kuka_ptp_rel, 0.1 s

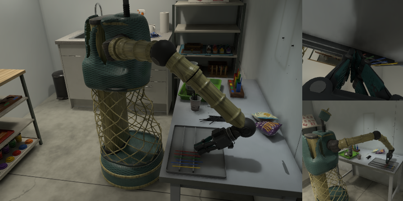R joints 106 35 22 66 -51 -103 -8, 691 -558 45, -79 -19 -58, 23 -97 0, 3. Torso joints 592. Base. Camera 874 -1502 778, -37 82 -45, 92 39 -4

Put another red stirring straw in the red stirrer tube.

PTP_REL {A1 1.32, A2 0.41, A3 0.01, A4 1.31, A5 -0.09, A6 0.83, A7 0.27}
GRIP(4.3)
